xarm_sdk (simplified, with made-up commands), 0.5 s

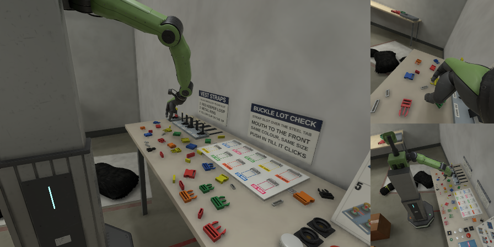R 174 -528 136, 7 26 -96, 100 -5 6, 24, tips 15 19 124, 15 74 126, 6 44 74, -10 40 66. Base. Camera -793 -193 439, 86 -40 -32, -41 -91 1
arm.set_servo_cartesian([173.9, -528.2, 136.1, 176.6, -15.1, 87.9])
arm.set_gripper_position(215)
arm.move_thumb(14.8, 19.5, 124.5)
arm.move_index(15.0, 74.0, 125.5)
arm.move_middle(6.2, 43.5, 73.9)
arm.move_ring(-9.9, 40.0, 66.2)
base.move(0.0, 0.0, 0.0)

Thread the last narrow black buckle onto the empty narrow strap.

arm.set_servo_cartesian([95.7, -441.2, 137.6, 187.9, -32.8, 75.3])
arm.move_thumb(14.6, 19.8, 124.9)
arm.move_index(14.8, 74.2, 125.5)
arm.move_middle(6.2, 43.5, 74.0)
arm.move_ring(-9.9, 40.0, 66.3)
